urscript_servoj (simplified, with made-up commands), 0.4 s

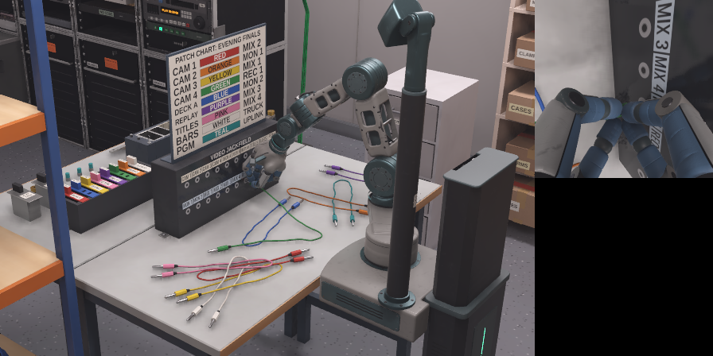R joints 53 -60 12 124 4 11 50, 614 -101 940, 55 0 -84, 59 -71 39, 7, tips 0 -16 156, 10 0 154, 0 10 154, -15 0 156. Torso joints 580. Base. Camera -863 1605 2016, 58 -69 -43, -77 -64 0
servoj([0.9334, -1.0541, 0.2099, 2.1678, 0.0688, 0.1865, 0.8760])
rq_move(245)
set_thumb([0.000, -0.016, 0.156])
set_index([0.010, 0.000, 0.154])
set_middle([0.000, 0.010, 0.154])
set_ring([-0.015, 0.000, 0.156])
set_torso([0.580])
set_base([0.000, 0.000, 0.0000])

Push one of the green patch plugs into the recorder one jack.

servoj([0.9357, -1.0606, 0.2269, 2.1809, 0.0774, 0.0930, 0.8797])
rq_move(255)
set_thumb([0.000, -0.002, 0.148])
set_index([-0.008, 0.000, 0.142])
set_middle([0.000, -0.008, 0.142])
set_ring([0.007, 0.000, 0.142])
set_base([0.000, 0.000, -0.0002])
